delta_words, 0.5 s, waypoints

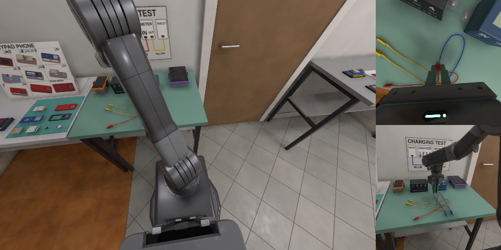R -302 486 593, 0 100 0, 81 0 59, 11. Base. Camera 1395, 0 80 60, 100 0 0

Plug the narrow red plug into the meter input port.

R right 43 down 10 away 65 cw 27 close 5 B500500500
